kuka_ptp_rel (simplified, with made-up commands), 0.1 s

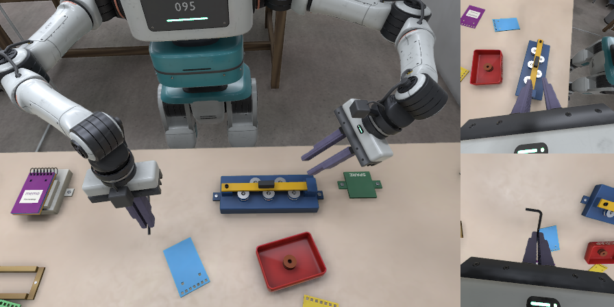R joints 90 20 -84 72 -96 90 47, 578 -97 121, 11 4 -99, -8 100 3, 5. L joints 74 65 -68 88 -63 87 -47, 464 276 143, -5 -57 -82, -94 -26 24, 25. Torso joints 384. Base. Camera 851 111 730, -59 -3 -81, 2 100 -5

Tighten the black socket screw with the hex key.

R: PTP_REL {A1 0.18, A2 -2.80, A3 0.43, A4 -2.50, A5 1.17, A6 1.55, A7 7.28}
R: GRIP(0.0)
L: PTP_REL {A1 -0.18, A2 -0.10, A3 0.03, A4 -0.07, A5 1.99, A6 -0.90, A7 6.44}
